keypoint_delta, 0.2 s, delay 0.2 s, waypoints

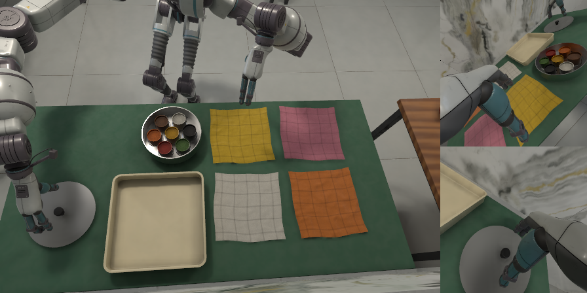R -529 961 209, 1 100 0, 4 -1 -100, 117, tips 21 -11 153, 30 126 154, 6 127 154. L 149 840 653, 0 100 0, 22 0 98, 119, tips 21 13 152, 30 -130 154, 6 -130 154. Base. Camera 1850, 5 90 42, 100 -5 0

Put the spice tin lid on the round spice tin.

R501528498501500478499500524t500512500i500488500m500488500 L500500500
